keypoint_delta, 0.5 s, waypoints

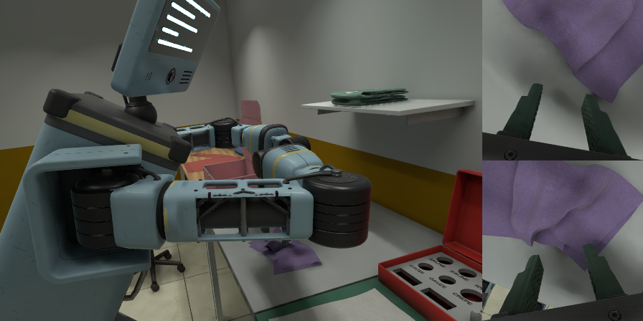R 53 396 731, 0 100 4, 83 2 -55, 44. L 129 397 851, -3 100 -4, -84 0 55, 44. Base. Camera 466, -2 24 97, 100 10 0

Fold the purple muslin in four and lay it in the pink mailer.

R558503484485500463506499532 L476502526494500471514501539 B500500500
